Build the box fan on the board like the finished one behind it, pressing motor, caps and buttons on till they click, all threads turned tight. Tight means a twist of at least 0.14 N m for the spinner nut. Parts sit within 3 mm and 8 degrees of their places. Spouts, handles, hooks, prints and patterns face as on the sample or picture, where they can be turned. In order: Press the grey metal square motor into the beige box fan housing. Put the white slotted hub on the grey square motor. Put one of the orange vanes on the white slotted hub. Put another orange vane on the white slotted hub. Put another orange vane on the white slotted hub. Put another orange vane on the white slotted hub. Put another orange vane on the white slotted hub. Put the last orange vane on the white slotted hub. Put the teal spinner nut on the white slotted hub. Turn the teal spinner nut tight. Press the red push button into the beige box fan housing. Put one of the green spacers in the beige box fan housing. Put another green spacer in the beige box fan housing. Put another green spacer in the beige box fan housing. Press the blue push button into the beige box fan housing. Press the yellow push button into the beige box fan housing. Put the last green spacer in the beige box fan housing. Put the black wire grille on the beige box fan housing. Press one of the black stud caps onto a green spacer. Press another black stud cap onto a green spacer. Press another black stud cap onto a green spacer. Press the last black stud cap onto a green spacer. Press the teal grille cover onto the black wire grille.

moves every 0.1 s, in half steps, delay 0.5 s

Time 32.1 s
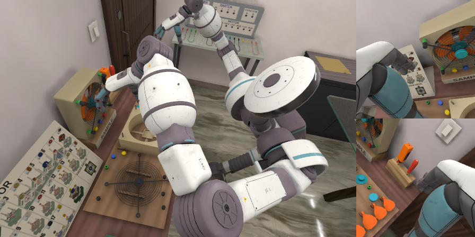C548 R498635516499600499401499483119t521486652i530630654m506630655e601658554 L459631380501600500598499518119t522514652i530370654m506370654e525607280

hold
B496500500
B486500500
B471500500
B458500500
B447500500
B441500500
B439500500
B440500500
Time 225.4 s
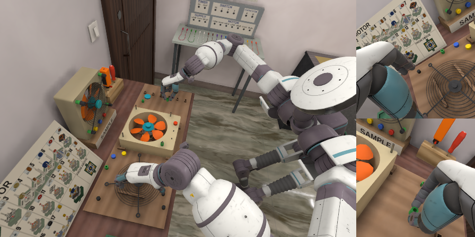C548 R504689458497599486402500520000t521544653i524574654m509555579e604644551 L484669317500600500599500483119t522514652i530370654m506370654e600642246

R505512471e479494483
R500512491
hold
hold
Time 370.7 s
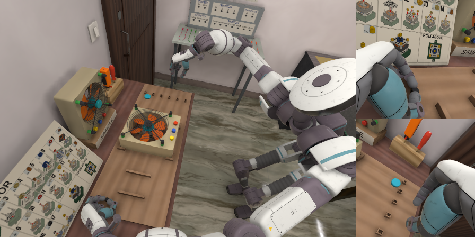C548 R516669490500600500402500520013t522534653i523582654m509554593e624650559 L445713318518566573597500476002t524459633i528430636m509445583e573678279

L500508500
L500506500
L500506500
L500506500
hold
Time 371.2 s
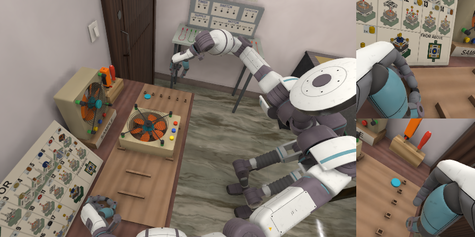C548 R516669491500600500402500520013t522534653i523582654m509554593e624650559 L445714318518566573597500476002t524459633i528430636m509445583e573679279

L500500500
hold
hold
hold
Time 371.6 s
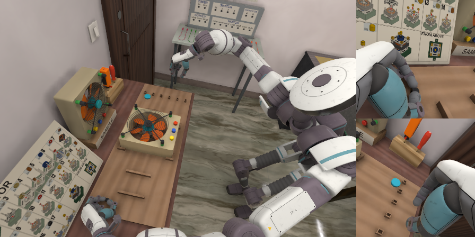C548 R516669491500600500402500520013t522534653i523582654m509554593e624650559 L445715318518566573597500476002t524459633i528430636m509445583e573679280

hold
hold
Li500503499
Lt500499500i500501500
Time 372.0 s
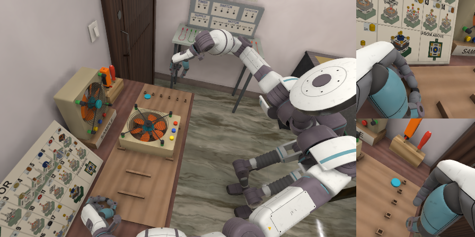C548 R516669491500600500402500520013t522534653i523582654m509554593e624650559 L445715318518566573597500476002t525459633i528430635m509445583e573679280

Lt500501500i500499500
hold
Lt500502500i500499500
Lt500502500i500498500
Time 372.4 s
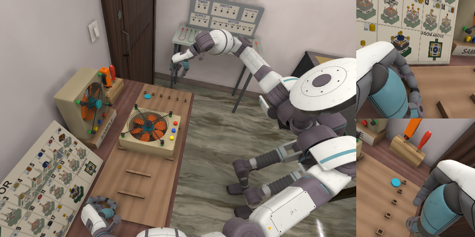C548 R516669491500600500402500520013t522534653i523582654m509554593e624650559 L445715318518566573597500476002t525459633i528430635m509445583e573679280

Lt500503500i500497500
Lt500506500i499492500m500500504
Lt500507501i499490500m500501507
Lt500504500i499492500m500500507
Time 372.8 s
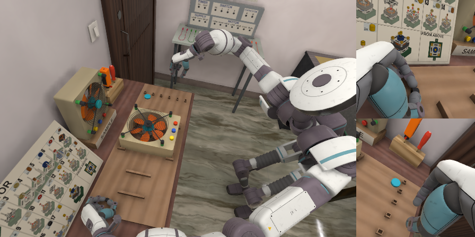C548 R516669491500600500402500520013t522534653i523582654m509554593e624650559 L445715318518566573597500476003t525460633i527429636m509445583e573679280

Lt500501500m500500505
Lt499499499
Li499500500m500500502
Lt500499500
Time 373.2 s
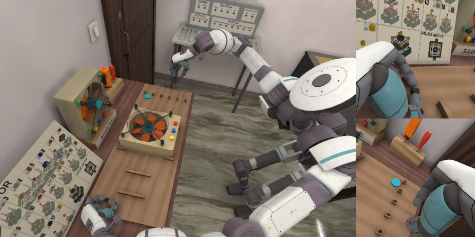C548 R516669491500600500402500520013t522534653i523582654m509554593e624650559 L445715318518566573597500476010t525465633i527423636m509445586e573679280

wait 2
L501494503493500501500
L501490503485500504500
L502488501474500507500
L502492501466500510500
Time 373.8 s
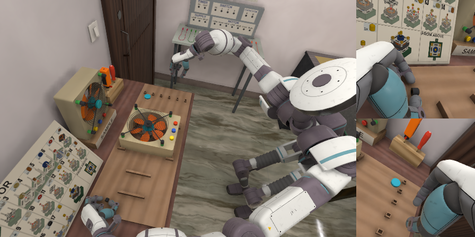C548 R516669491500600500402500520013t522534653i523582654m509554593e624650559 L445715318518566573597500476014t524466633i526417636m509446593e573679280

L503494504464500509500
L503498504464500509500
L501496503463500511500
L503498504462500510500e508460479
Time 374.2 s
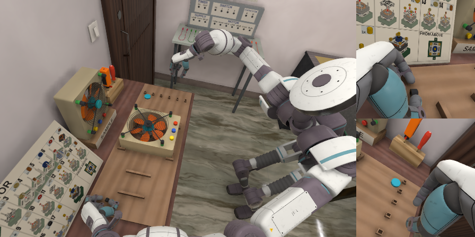C548 R516669491500600500402500520013t522534653i523582654m509554593e624650559 L445714318517571568597500476014t524466633i526417636m509446593e573678278

L503496504463500511500
L502496505463500511500
L503498504464500509500
L502498505464500509500
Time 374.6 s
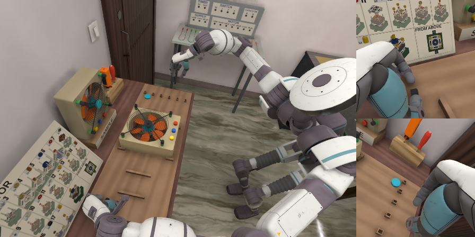C548 R516669491500600500402500520013t522534653i523582654m509554593e624650559 L446714318512588546597500475014t524466633i526417636m509446593e576673272

L502500505462500510500
L501498507462500510500e496460504
L501498507464500509500
L502498505464500509500
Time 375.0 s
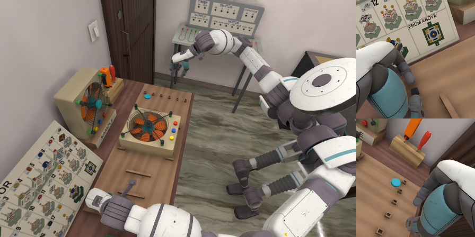C548 R516669491500600500402500520013t522534653i523582654m509554593e624650559 L446713317505598521597500476014t524466633i526417636m509446593e578665268

L502500505464500509500
L500500504462500510500
L500502504462500510500e488472521
L501502507464500509500
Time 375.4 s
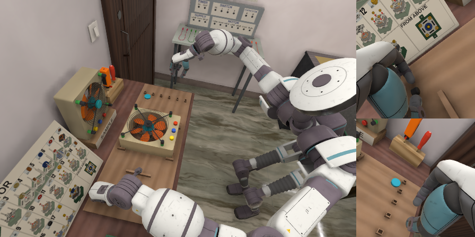C548 R516669491500600500402500520013t522534653i523582654m509554593e624650559 L446713317498600493597500476014t524466633i526417636m509446593e577658268

L502502505464500509500
L502504505464500509500
L500502504470500507500
L501502503478500505500
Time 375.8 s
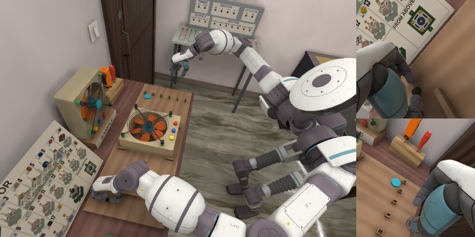C548 R516669490500600500402500520013t522534653i523582654m509554593e624650559 L446713317492594467597500476014t524466633i526417636m509446593e575652271

L502502501489500504500
hold
hold
hold
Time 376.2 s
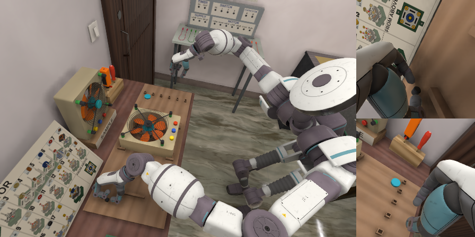C548 R516669491500600500402500520013t522534653i523582654m509554593e624650559 L446713317486581444597500475014t524466633i526417636m509446593e573649276

L498504499498500499500
L498506499
L498508499
hold
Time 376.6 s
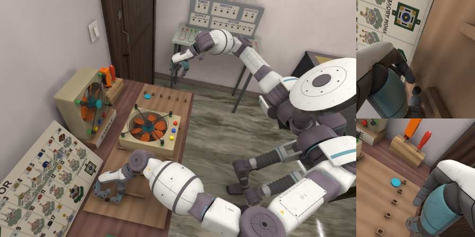C548 R516669491500600500402500520013t522534653i523582654m509554593e624650559 L446713317484577438597500476014t524466633i526417636m509446593e571648278

hold
L500500500t500499500i500502500
Lt500496500i501506500
hold
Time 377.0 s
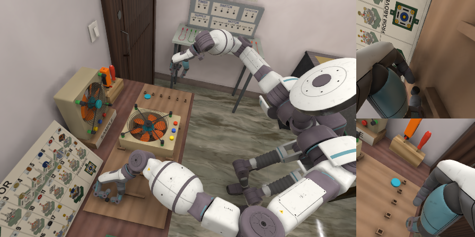C548 R516669491500600500402500520013t522534653i523582654m509554593e624650559 L445714317484576437597500476014t524466633i526417636m509446593e571648278

Lt500496500i501506500
Li501505500
Li501505500
Lt500498500i501505500
Lt500497500i500505500
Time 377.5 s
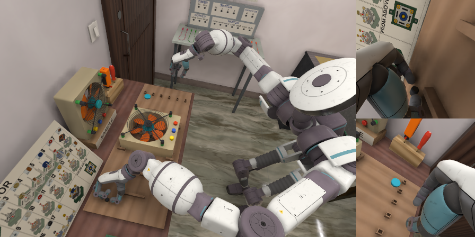C548 R516669491500600500402500520013t522534653i523582654m509554593e624650559 L445714317484576437597500476012t524465633i526420636m509446593e571649278

Lt500500499i500501499
Lt500498498i500502498m500500499
Lt501496497i501504497m500501496
Lt500497499i500503499
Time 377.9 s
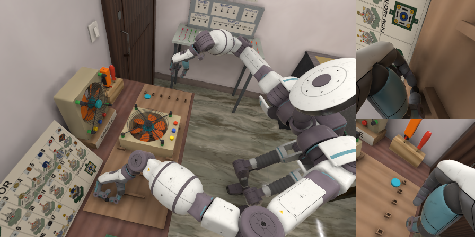C548 R516669491500600500402500520013t522534653i523582654m509554593e624650559 L445714317484576438597500476005t524461634i527426636m509446593e571649278

Lm500500496
Lm500500496
Lm500500496
Lm500500496
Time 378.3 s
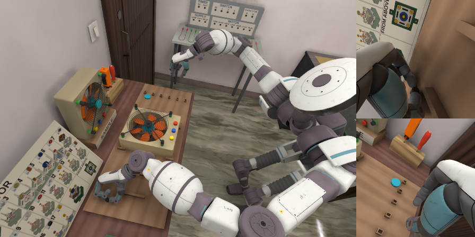C548 R516669491500600500402500520013t522534653i523582654m509554593e624650559 L445714317484576438597500476003t524461633i527428635m509446593e571649278

hold
hold
L500488500e503486499
L501476503503500499500
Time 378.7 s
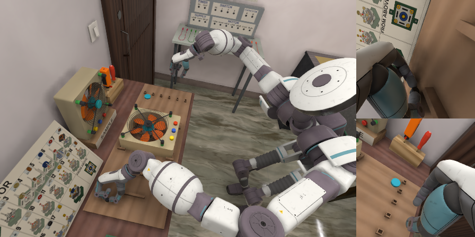C548 R516669491500600500402500520013t522534653i523582654m509554593e624650559 L445714317484576437597500476002t524460633i527429635m509446587e571649278

L502464519513500496500m500499499
L503462535526500493500
L501460547533498492500
L502466550537498489500
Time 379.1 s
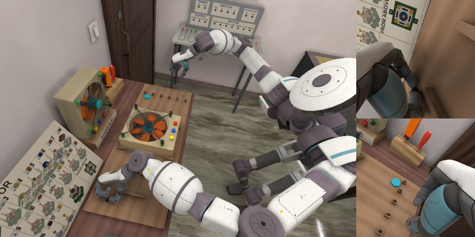C548 R516669491500600500402500520013t522534653i523582654m509554593e624650559 L445714317484577438597500476002t524460633i527429635m509446584e571649278

L504470551537500489500e499500502
L503474548537500489500e498498504
L502476546538500490500t501497499i501504498m500500499
L502478546538500490500i501503499m500500498
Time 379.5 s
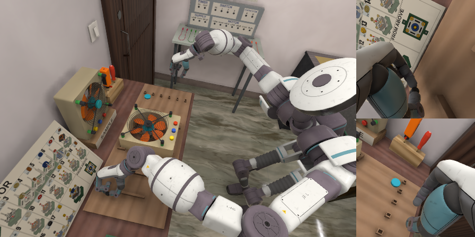C548 R516669491500600500402500520013t522534653i523582654m509554593e624650559 L446707322487584448597500476003t524460633i527429635m509445583e571646278

L502482541537498489500m500500499
L501482543537500489500
L503482544538500490500t500497499
L503484544538500490500
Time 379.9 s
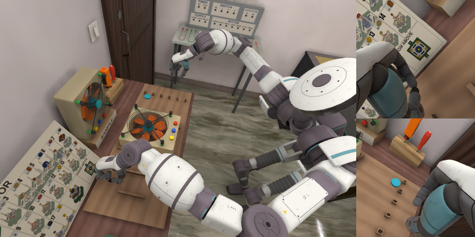C548 R516669491500600500402500520013t522534653i523582654m509554593e624650559 L447701334494596472597499476003t524460633i527429635m509445583e571646279

L502482541537498489500i500503498
L503484544537498489500t500496499i500504498m500500499e497520505
L502484546537500489500t500497499m500499498
L502486546537500489500i500503499m500500499
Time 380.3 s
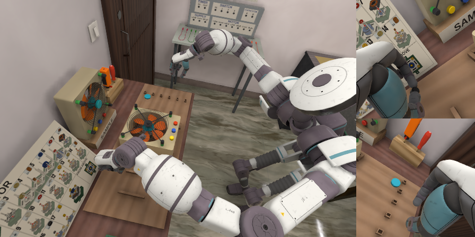C548 R516669491500600500402500520013t522534653i523582654m509554593e624650559 L447697345502600500597498476003t525460633i528429636m509445581e570649280

L502488546538500490500i501503498
L504486547538498490500t501496499i501504498
L503486548538498490500m500500499
L503486553538500490500
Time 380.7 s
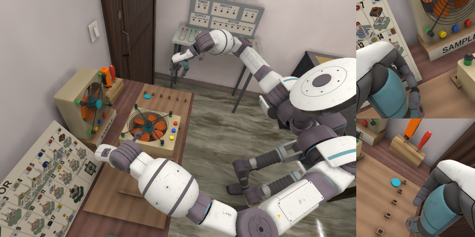C548 R516669491500600500402500520013t522534653i523582654m509554593e624650559 L448693356509596527597498476002t524460633i527429635m509445581e569654281

L504486555537500489500m500499499
L504486555534500490500t500495498i501505497e497536519
L504488547529500492500t500496499e499530515
L505492536521500495500t500495498e499522511
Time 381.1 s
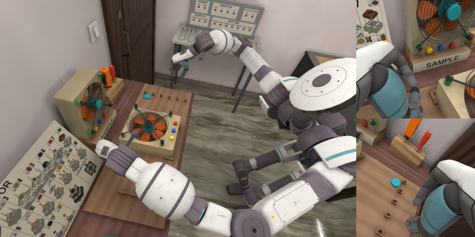C548 R516669490500600500402500520013t522534653i523582654m509554593e624650559 L449689367515584552597497476002t524460633i527429635m509445580e568662283

L502496519513500497500t500496499m500500499
Lt500498500i500503499
L500500500m500501501
Lm500501503
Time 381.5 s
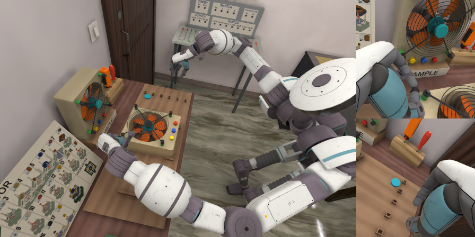C548 R516669491500600500402500520013t522534653i523582654m509554593e624650559 L450685380521567572597496475002t524459633i527429635m509444579e567670287

hold
Lm500500502
L501500503
L501502507
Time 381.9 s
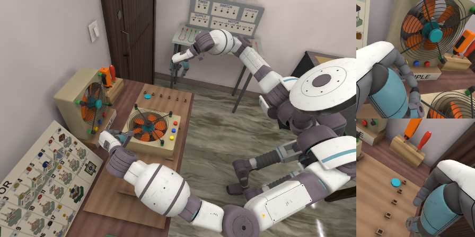C548 R516669491500600500402500520013t522534653i523582654m509554593e624650559 L450684383522561577597497475003t524460633i527429635m509444578e567673289

L500504509
L502504510
L502504510
L501504512503500499500
L501504512
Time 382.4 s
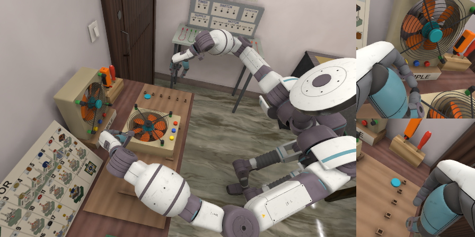C548 R516669491500600500402500520013t522534653i523582654m509554593e624650559 L450684384522561577597497475003t524460634i527429636m509445582e567673289

L502504510
L501504507
L501508503
L500512500
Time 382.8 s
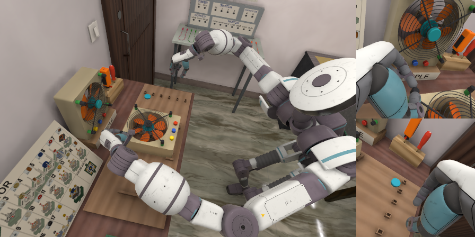C548 R516669491500600500402500520013t522534653i523582654m509554593e624650559 L450685385522561577597497475003t524460634i527429636m509445582e566674290

L498512499
L498512499
L500508500
hold
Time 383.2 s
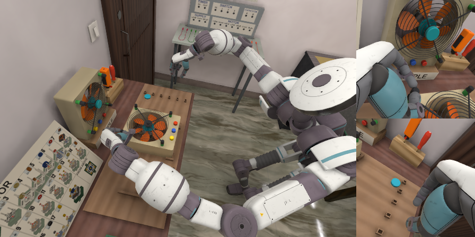C548 R516669491500600500402500520013t522534653i523582654m509554593e624650559 L450686388522560577597497475003t524460634i527429636m509445582e566675291

hold
Lt500498499i500502499m500500501
Lt500499500i500501500
Lt500501500i500499500m500500499
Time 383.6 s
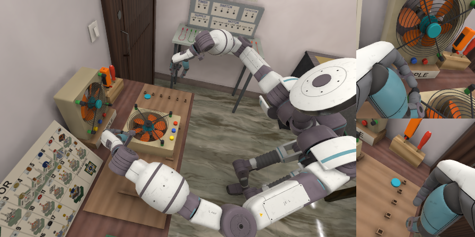C548 R516669491500600500402500520013t522534653i523582654m509554593e624650559 L450689388522560577597497475003t524460634i527429636m509445582e566676291

Lm500500499
Lt500501500i500499500
Lt500501500i500499500
Lt500504500i499497500
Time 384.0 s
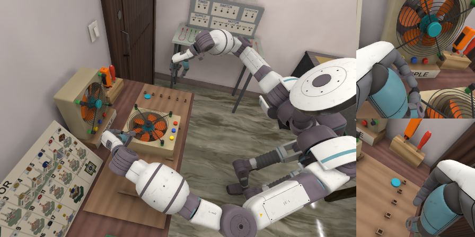C548 R516669491500600500402500520013t522534653i523582654m509554593e624650559 L450689388522560577597497475003t524460634i527429636m509445582e566676291

Lt500507499i499492499m500501504
Li499491499m500501507
Lt500502500m500500508
Lt500499500m500500507
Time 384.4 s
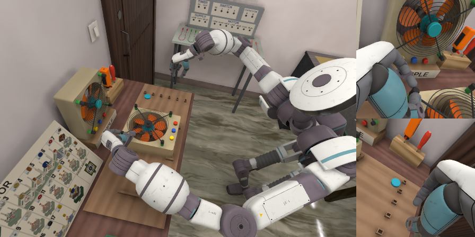C548 R516669491500600500402500520013t522534653i523582654m509554593e624650559 L450689388522560577597497475004t524461634i527428636m509445581e566676291

Lt500498500
hold
L499494502492500503500m500500501
L501488503482500504500
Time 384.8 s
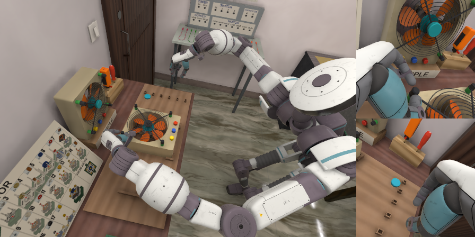C548 R516669491500600500402500520013t522534653i523582654m509554593e624650559 L450689388522560577597497475013t524467633i526421635m509446585e566676291

L501482503473500509500
L501482503466500510500e494434499
L503482504463500511500
L504484504462500513500
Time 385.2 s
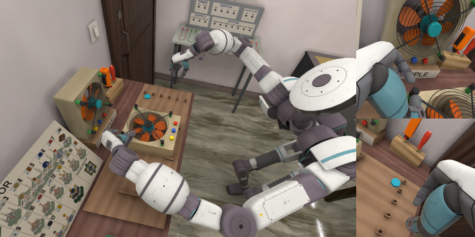C548 R516669491500600500402500520013t522534653i523582654m509554593e624650559 L450689388522560577597497475014t524466633i526418635m509446592e566676291

L508492502462500513500
L513494500463500511500
L517496497462500510500
L519496498463502511500e500442504
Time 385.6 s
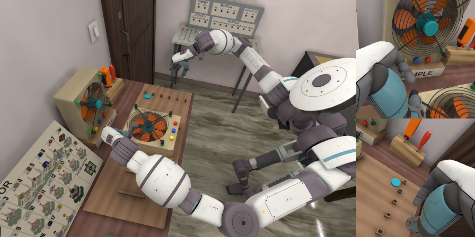C548 R516669491500600500402500520013t522534653i523582654m509554593e624650559 L450687388518573565597497476013t524466633i526418635m509446592e565667291

L518496500466502510500
L514498498471500508500
L507502499479500505500
L502504501487500504500
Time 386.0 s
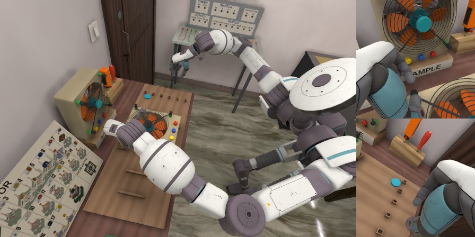C548 R516669491500600500402500520013t522534653i523582654m509554593e624650559 L452685387512590543597499476013t524466633i526418635m509446592e564655291

L499506502
hold
hold
hold
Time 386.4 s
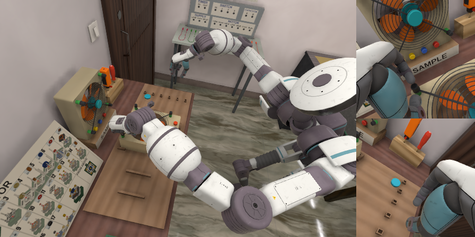C548 R516669491500600500402500520013t522534653i523582654m509554593e624650559 L455685386505598519597500476013t524466633i526418635m509446592e564644293

hold
L501502498
L503504499
L501512498
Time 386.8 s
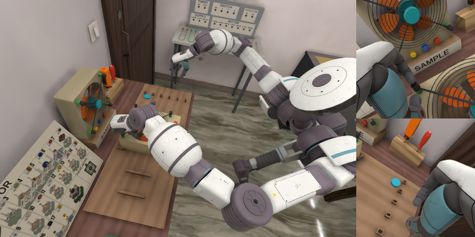C548 R516669491500600500402500520013t522534653i523582654m509554593e624650559 L455685385503599514597500476013t524466633i526418635m509446592e564643294

L501518498
L501522498
L500528500
L500534500i500500502
L500540500i499500503
L501542498i499499505
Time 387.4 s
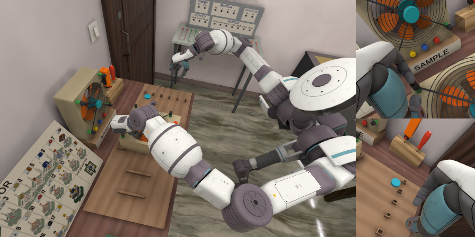C548 R516669491500600500402500520013t522534653i523582654m509554593e624650559 L456686385503599514597500476013t524466633i526418635m509446592e564643293

L503536499
L503514499i499499506
L501490498i499499506e499482506
L500490500i499499505
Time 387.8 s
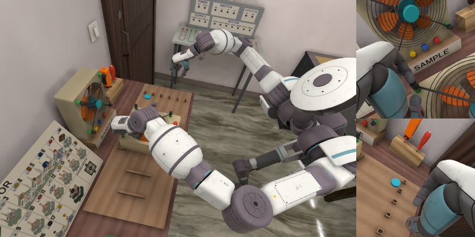C548 R517669491500600500402500520013t522534653i523582654m509554593e624650559 L455687385502599514597502476013t524466633i526419632m509446592e564645293

L500494500
Li500499500
hold
Li500500498
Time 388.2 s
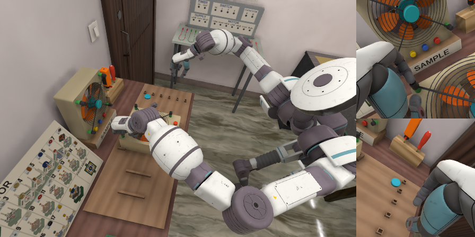C548 R517669491500600500402500520013t522534653i523582654m509554593e624650559 L456687385501599515597502476013t524466633i526418634m509446592e564645292

Rt499495501i499507502 Li500501498
Rt499481503i498522503
Rt500464501i499537500 Li500500499
Rt501461498i500538496
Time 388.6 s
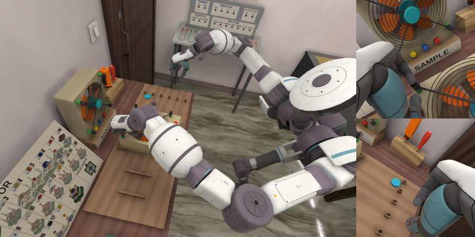C548 R516669491500600500402500520013t522534653i523582654m509554593e624650559 L456686385503599514597500476013t524466633i525418638m509446592e564643293

Rt501470496i501526495
Ri500512497
hold
hold
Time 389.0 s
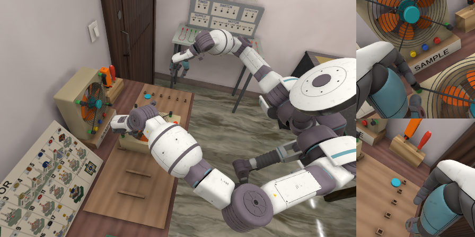C548 R516669491500600500402500520023t521528655i522590657m509554593e624650559 L456686385503599514597500476013t524466633i526418636m509446592e564643293

hold
hold
R491508500t500507501i500490502 L504486487
R479516498t500510501i500487502 L512472470497500501500
